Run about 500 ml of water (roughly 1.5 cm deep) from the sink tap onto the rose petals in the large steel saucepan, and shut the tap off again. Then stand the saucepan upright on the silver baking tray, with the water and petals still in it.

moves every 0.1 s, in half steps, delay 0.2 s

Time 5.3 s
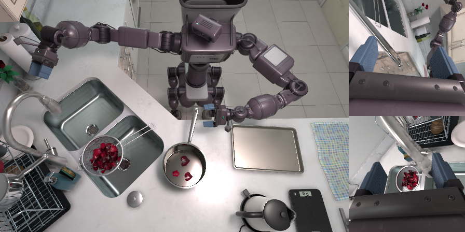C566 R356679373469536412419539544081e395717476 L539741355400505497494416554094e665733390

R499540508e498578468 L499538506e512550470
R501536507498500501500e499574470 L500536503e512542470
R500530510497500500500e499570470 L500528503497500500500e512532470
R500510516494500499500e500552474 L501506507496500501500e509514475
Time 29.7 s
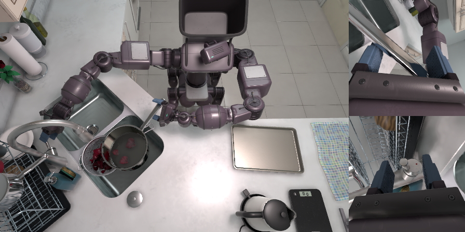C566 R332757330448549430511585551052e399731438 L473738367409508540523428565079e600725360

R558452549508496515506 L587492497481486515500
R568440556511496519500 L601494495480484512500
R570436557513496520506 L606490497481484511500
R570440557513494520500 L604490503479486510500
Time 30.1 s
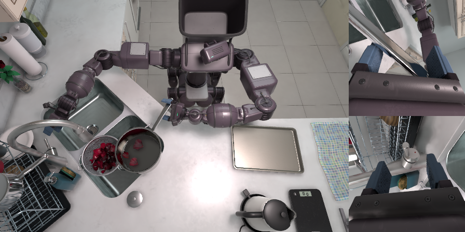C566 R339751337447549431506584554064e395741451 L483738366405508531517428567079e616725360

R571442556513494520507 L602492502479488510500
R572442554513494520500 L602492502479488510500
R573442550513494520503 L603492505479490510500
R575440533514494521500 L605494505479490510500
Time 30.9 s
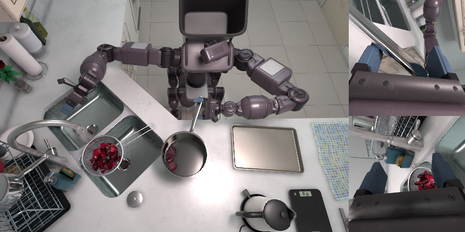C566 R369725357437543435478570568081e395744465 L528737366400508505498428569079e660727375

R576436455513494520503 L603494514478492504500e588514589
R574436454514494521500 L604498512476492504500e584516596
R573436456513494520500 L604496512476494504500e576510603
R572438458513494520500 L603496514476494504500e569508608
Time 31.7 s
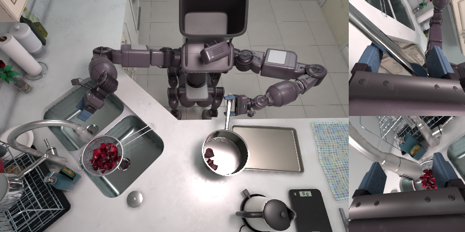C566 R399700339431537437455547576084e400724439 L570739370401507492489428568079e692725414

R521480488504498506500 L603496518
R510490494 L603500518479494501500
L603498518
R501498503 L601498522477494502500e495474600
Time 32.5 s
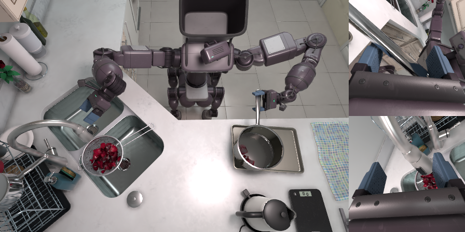C566 R407692334430534438450539578084e404717432 L611741377401507485485428568079e697714457

R498498504 L562496515
L550498512479498503500
L539496511
L527494509
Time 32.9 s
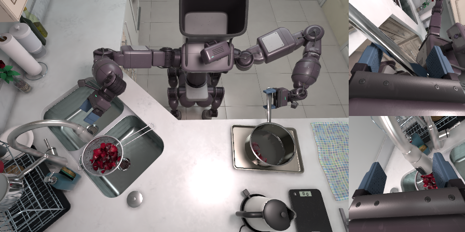C566 R407692334430534438450539577084e404717432 L625742381401508485484428568079e695710467

L517492506
L508494502
hold
hold
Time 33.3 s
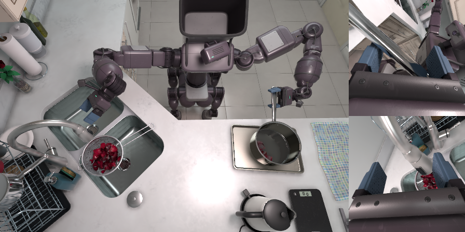C566 R407692334430534438450539577084e404717432 L633742383402507484483428567079e694709471

hold
hold
hold
hold
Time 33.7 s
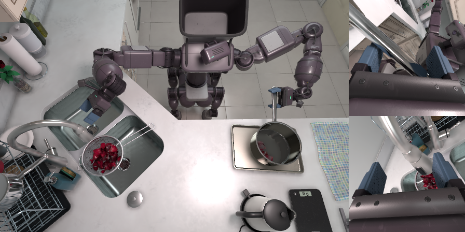C566 R407692334430534438450539578084e404717432 L633742383402507484484428567079e694709470

R496498503
hold
hold
hold
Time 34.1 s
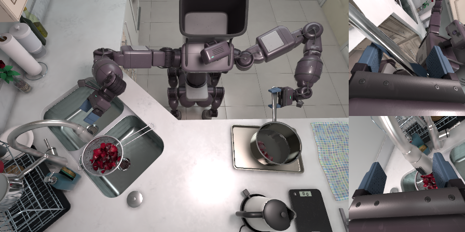C566 R407692334430534438450539578084e404717432 L633742383402507484484428567079e694709470

hold
hold
hold
hold
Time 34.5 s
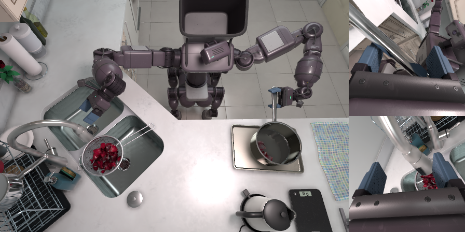C566 R407692334430534438450539578084e404717432 L633742383402507484484428567079e694709470

hold
hold
hold
hold
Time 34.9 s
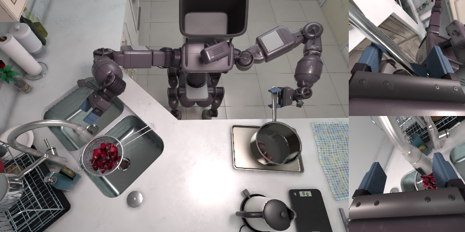C566 R407692334430534438450539578084e404717432 L633742383402507484484428567079e694709470

hold
hold
hold
hold
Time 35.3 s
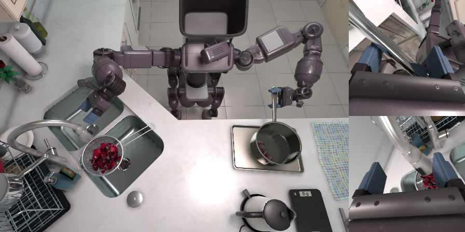C566 R407692334430534438450539578084e404717432 L633742383402507484484428567079e694709470

hold
hold
hold
hold
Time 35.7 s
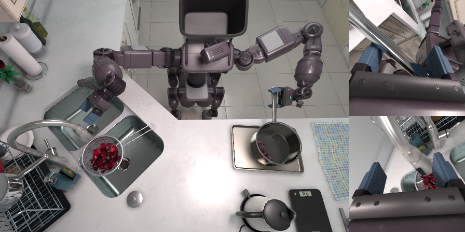C566 R407692334430534438450539578084e404717432 L633742383402507484484428567079e694709470

hold
R495502497 L501496503
R487506491500500500497 L501502503
R472512479 L501512503
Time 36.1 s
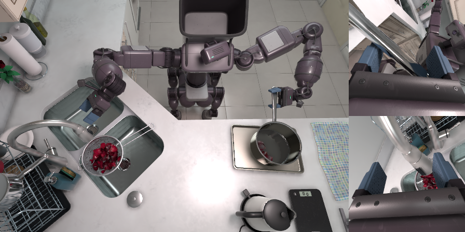C566 R407692334430534438450539578084e404717432 L633742383402507484484428567079e694709470

R460518469 L499520502
R451522460 L501520503
R446524460500498500494 L501514503
R445522477500496500500 L502508501
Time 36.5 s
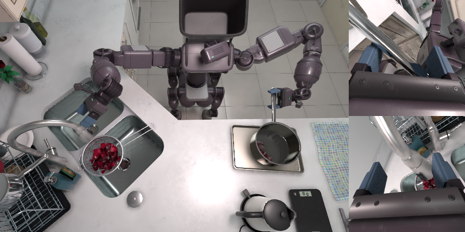C566 R404694331430535438451539578082e404717431 L633745383402507484484428568079e694709469

R445516502498492499500 L499506502
R451508536497486501500 L499504502
R458502557499482502500 L498504504481500502500
R453502568500480500500e472542569 L499504502486500502500
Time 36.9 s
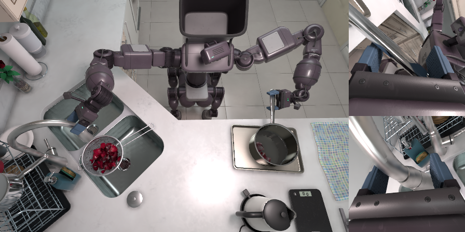C566 R392699325431535436449539576075e404719432 L634750383402507484484428567079e694710468

R450500564501480498500e477542569 L499506502490500502500
R444500562501482498500e482538563 L500508500497500501500
R443500556501482498500 L498510499502500501500
R438500552500480500500 L498510499505500503500
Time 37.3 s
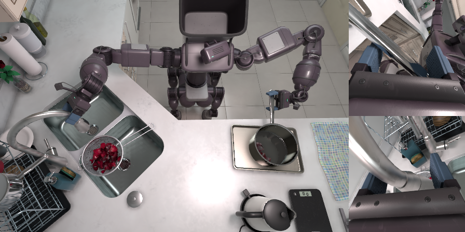C566 R384700335439534428440539570075e398727445 L634751383402506483484429569079e695710467

R436500548498480499500 L500508500506500501500
R433500545498482499500 L500508500506500501500
R432498537500482500500 L500506500
R428498531500480500500
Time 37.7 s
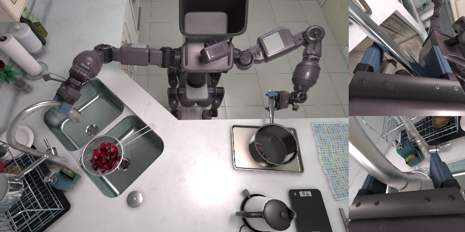C566 R373699345450534421431539561075e396734455 L634753383402505483485427567075e695710466

R428498527500480500500
R431498521501484498500
R442498513500486500500
R458498508500490500500
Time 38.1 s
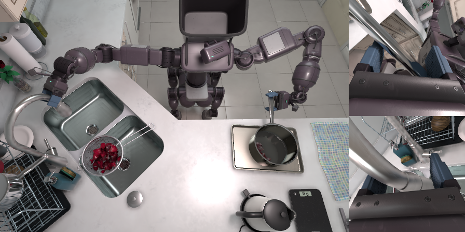C566 R359700353461534414423539551075e395738458 L634754383401505484485426565075e695711466

R472498506500494500500
R487498503500496500500
hold
hold
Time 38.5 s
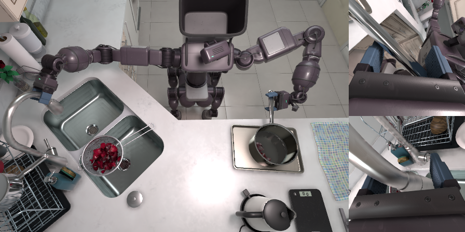C566 R348700355470535411419539543075e395738456 L634754383401505484485426565075e695711466

hold
hold
hold
R501498498
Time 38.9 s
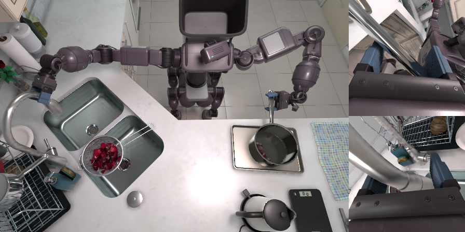C566 R347700356470534411418539542075e395738456 L634753383401505484485426565075e695711466

hold
R503498499
hold
hold
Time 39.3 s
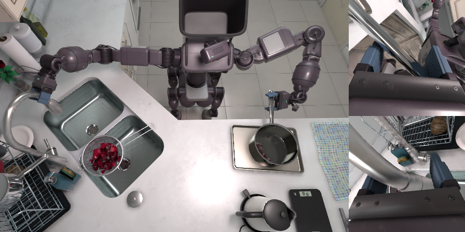C566 R347699355470534411418539542075e395737456 L634753383401505484485426566075e695711466

hold
L500500500
hold
hold
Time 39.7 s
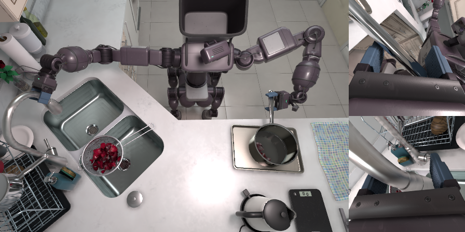C566 R348699355470534411418539542075e395737456 L634753383401505484485426566075e695711466

hold
L500500500500500500500
hold
hold
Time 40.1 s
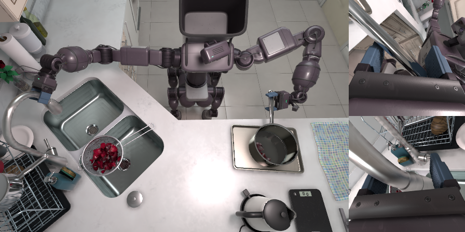C566 R348699355470534411418539542075e395737456 L634753383402505483485426566074e695710466

hold
R502498505 L500504500508500502520
R504494513500500500504 L501506503515500501500
R507490526 L501506503519498503500
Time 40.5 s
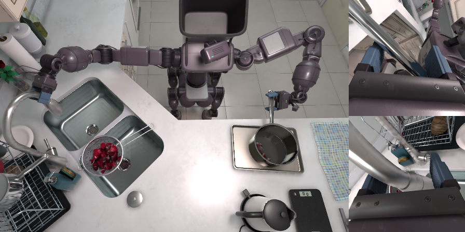C566 R348699355470534411418539542075e395737456 L634753383401505484485426566074e695710466

R512486538500500500509 L502502501519498503500
R517480551 L508500502
R521476557500500500514 L521498504504500500500
R521476562 L541498507
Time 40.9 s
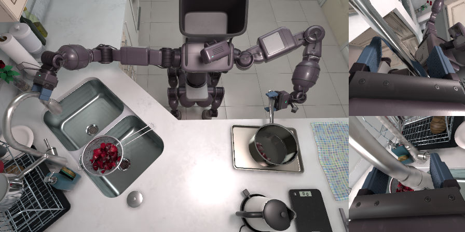C566 R349698360470534411418539542075e395739458 L634754383402505483486419556089e695710465

R521476562500500500504 L558496509
R519480556 L571488511
R517482547 L574478513
R511488532 L570468513
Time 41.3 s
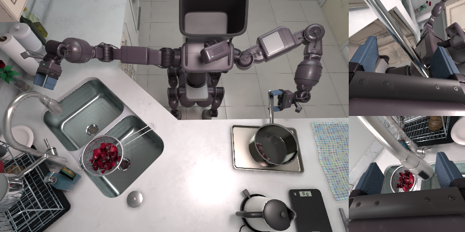C566 R353693372470534411418539542093e395742464 L641754385402505483486417555094e694708467

R506492519 L558464509
L540470505
R501498503 L525480504
L513490502
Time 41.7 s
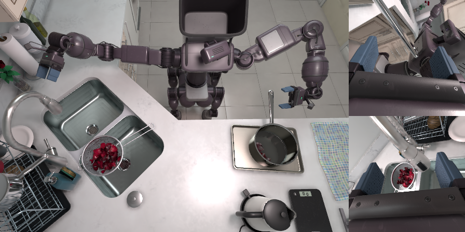C566 R356690380470534411418539542093e395744466 L655748387402506483486418555094e692706471

Le503506504
hold
hold
hold
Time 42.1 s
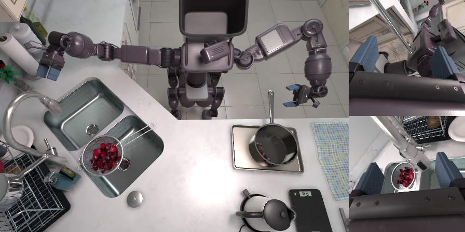C566 R356690380470534411418539542093e395744466 L658745388402506483486418555094e692706473

hold
hold
R500502500
hold
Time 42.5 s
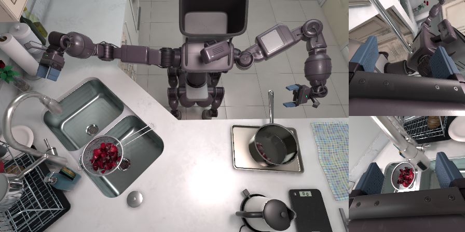C566 R356690380470534411418539542093e395744467 L658745387402505483486418555094e692706473

hold
hold
hold
hold
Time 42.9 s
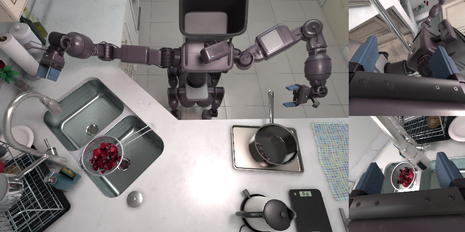C566 R356690380470534411418539542093e395744467 L658745387402505483486418555094e692706473

hold
hold
hold
hold
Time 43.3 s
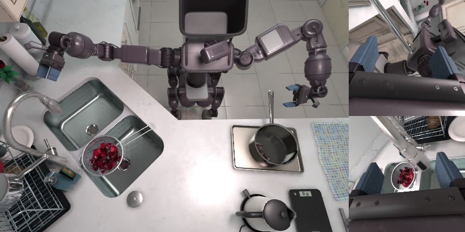C566 R356690380470534411418539542093e395744467 L658745387402505483486418555094e692706473

hold
hold
hold
hold
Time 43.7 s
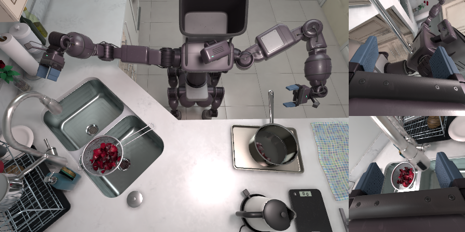C566 R356690380470534411418539542093e395744467 L658745387402505483486418555094e692706473

hold
hold
hold
hold
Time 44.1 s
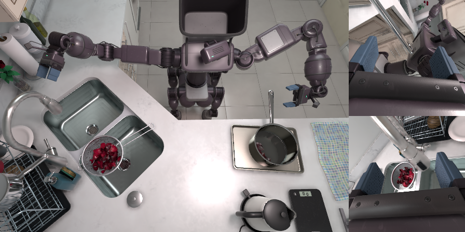C566 R356690380470534411418539542093e395744467 L658745387402505483486418555094e692706473

hold
hold
hold
hold
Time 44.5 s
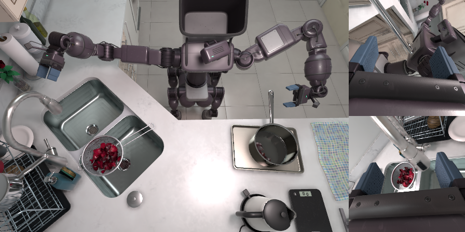C566 R356690380470534411418539542093e395744467 L658745387402505483486418555094e692706473

done
